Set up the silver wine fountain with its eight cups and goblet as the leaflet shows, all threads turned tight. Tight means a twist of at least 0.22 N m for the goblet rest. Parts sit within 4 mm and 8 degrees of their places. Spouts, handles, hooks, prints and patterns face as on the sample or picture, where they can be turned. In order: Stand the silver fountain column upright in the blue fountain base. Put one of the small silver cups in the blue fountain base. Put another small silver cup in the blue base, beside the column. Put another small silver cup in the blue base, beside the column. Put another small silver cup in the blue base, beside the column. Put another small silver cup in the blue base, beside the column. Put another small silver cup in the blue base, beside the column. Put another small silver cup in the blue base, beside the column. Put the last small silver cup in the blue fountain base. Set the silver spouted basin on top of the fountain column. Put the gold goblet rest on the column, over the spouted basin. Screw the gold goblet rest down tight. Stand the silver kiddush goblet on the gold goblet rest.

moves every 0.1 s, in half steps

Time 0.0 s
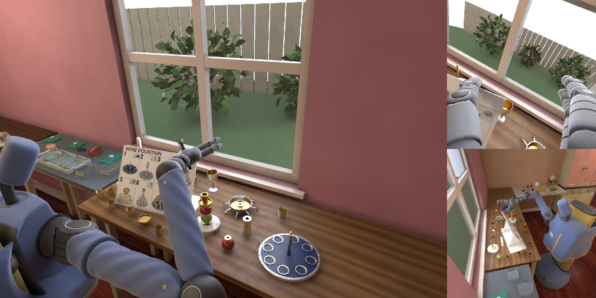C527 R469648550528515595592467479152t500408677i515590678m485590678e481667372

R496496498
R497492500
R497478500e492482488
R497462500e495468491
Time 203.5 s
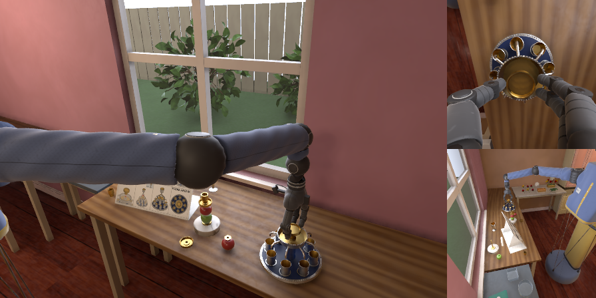C527 R558688459500600499552501585060t500457677i515540678m485540678e483575386

R497494500500400500500
R496496498499400501500
R494498500499398501500e502486526
R496496501499398501500
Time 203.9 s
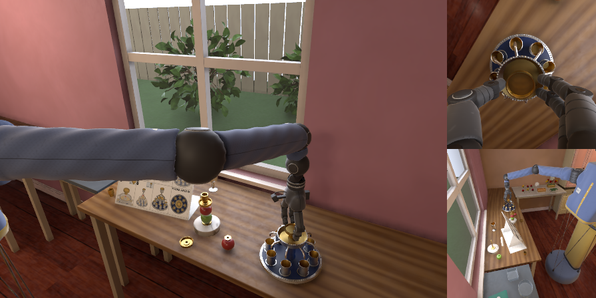C527 R558688459500600500482500598061t500457677i515541678m485540678e483572386

R497494500500398500500
R496496498500400500500
R497496497500400500500
R496494498499400501500
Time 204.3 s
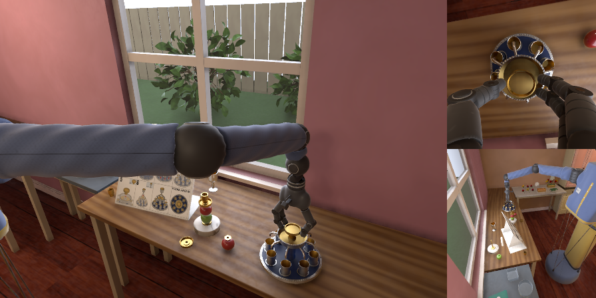C527 R558688459500600500427500568061t500457677i515541678m485540678e483569386

R496496498499398501500
R497496500499396499500e502484520
R496496498500398500500
R496494498499404501500
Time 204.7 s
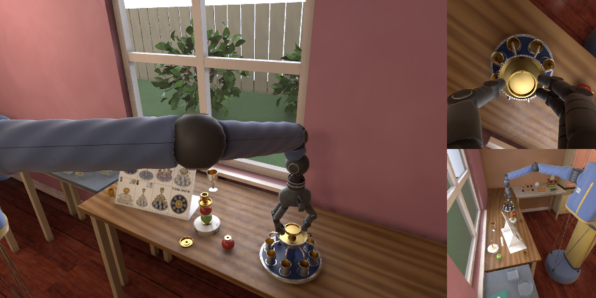C527 R558688459500600500400500492061t500457677i515541678m485540678e483565387

R494496497499408501500
R496496498500404500500
R496496498500398500500
R497496497500396500500
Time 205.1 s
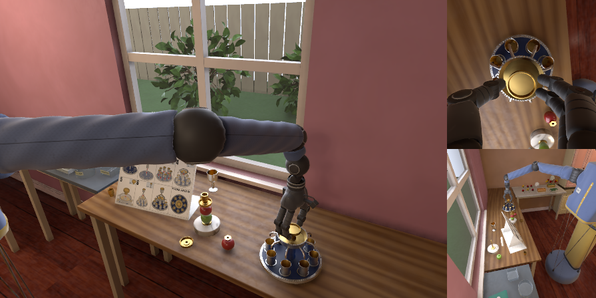C527 R558688459500600500430500429061t500457677i515541678m485540678e483562388

R497494500499394501500
R496494498497394500500
R497494500500394500500
R499496496500394500500
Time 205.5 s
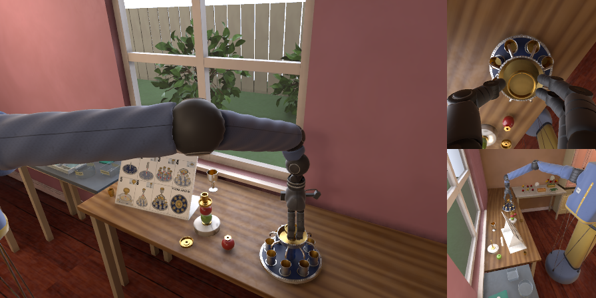C527 R558688459500600500499500400061t500457677i515541678m485540678e483558390

R497496497499394501500
R496496498497406500500
R497494500500424500500e500508517
R496496498500450500500e501522507
